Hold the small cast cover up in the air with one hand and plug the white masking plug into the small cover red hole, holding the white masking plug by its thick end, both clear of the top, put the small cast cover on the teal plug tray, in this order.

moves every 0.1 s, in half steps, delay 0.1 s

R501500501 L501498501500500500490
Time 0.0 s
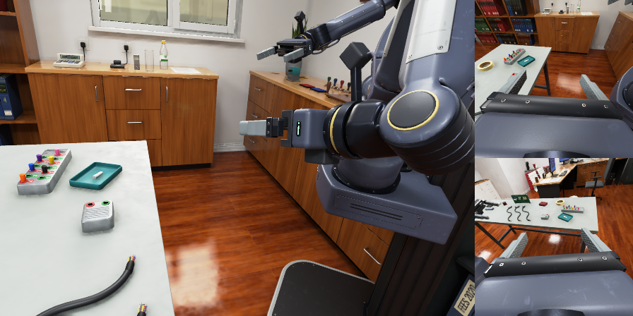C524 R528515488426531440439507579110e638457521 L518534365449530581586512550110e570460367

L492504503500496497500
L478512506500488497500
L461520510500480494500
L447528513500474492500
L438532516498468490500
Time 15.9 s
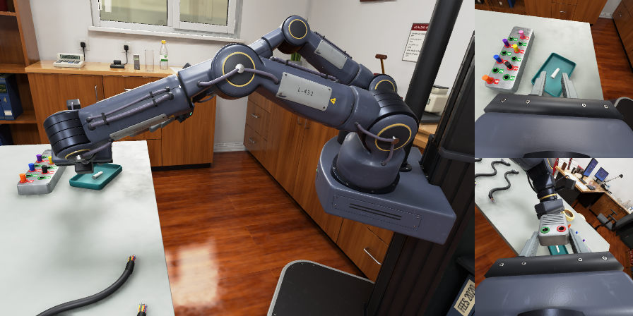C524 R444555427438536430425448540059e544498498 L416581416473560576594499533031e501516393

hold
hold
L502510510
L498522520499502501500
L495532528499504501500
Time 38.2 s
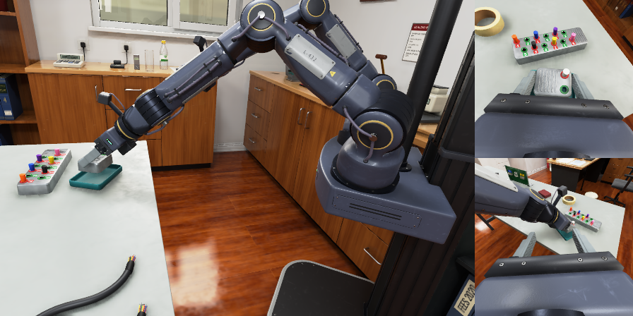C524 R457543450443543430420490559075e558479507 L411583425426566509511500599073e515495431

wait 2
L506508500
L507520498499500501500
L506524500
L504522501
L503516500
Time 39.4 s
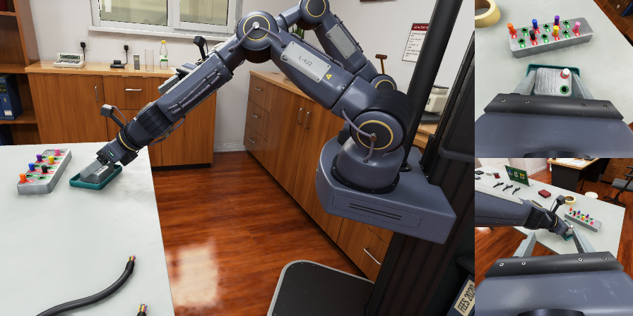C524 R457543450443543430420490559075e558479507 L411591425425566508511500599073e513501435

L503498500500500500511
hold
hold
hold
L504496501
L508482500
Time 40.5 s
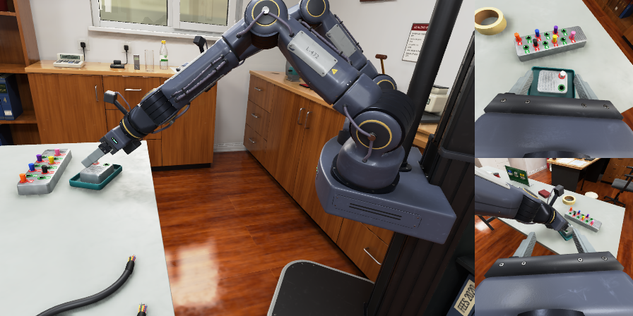C524 R457543450443543430420490559075e558479507 L415580425425566509511500599084e518491432

L537436496e539444476
L531446496e533454474
L525458499e526466481
L521468498
L513482498
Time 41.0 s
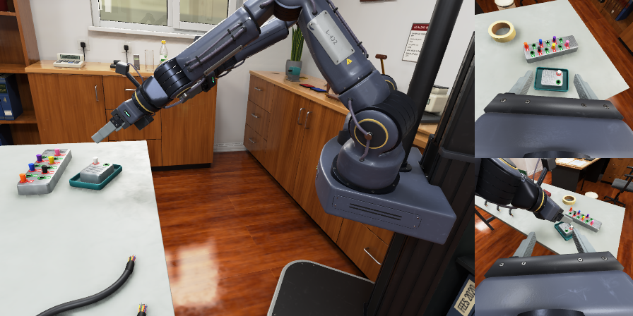C524 R457543450443543430420490559075e558479507 L423564424425566509511500599084e528476426

hold
hold
hold
hold
hold
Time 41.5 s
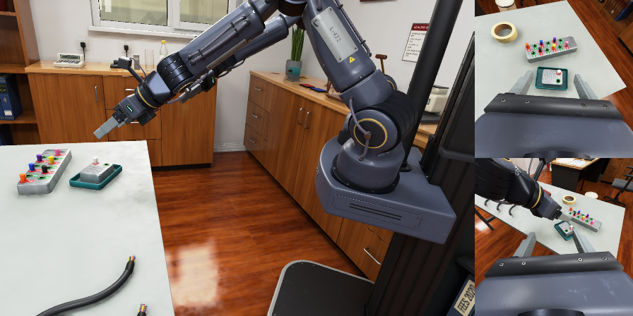C524 R457543450443543430420490559075e558479507 L424562423425566509511500599084e530474426

hold
hold
hold
hold
hold
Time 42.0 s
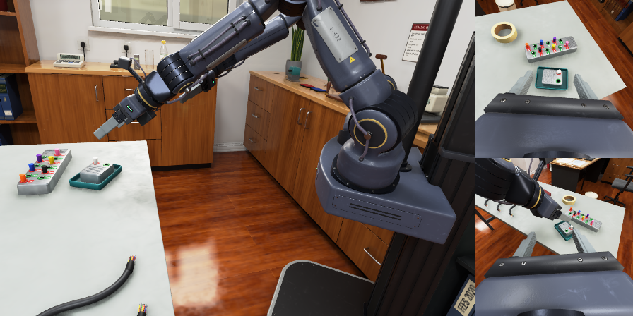C524 R457543450443543430420490559075e558479507 L424562423425566509511500599084e530474426

done
